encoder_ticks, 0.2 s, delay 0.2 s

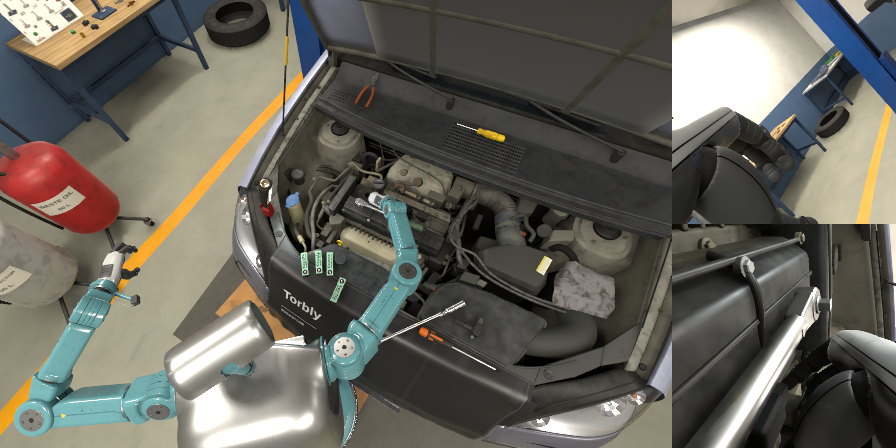R joints 84 53 -77 50 99 -30 -79, 720 -520 836, 49 -47 -74, 66 75 -4, 47, tips 15 4 124, 15 90 125, 6 44 74. L joints -24 90 69 133 65 -65 48, 500 360 1119, 50 0 -87, -87 0 -50, 46, tips 15 -16 124, 21 -77 125, 4 -77 125. Torso joints 204. Base. Camera 4 -256 2006, 48 -3 -88, -19 -98 -7
3002,2654,1171,2612,3177,1706,1147,47,15,4,124,15,90,125,6,44,74,1775,3069,2834,3559,2785,1306,2597,46,15,-16,124,21,-77,125,4,-77,125,204,0,0,2048

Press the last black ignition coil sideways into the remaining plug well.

3046,2688,1157,2672,3127,1672,1235,53,15,0,124,15,93,125,6,44,75,1775,3068,2834,3559,2785,1306,2597,46,15,-16,124,21,-78,125,4,-77,125,204,0,0,2048
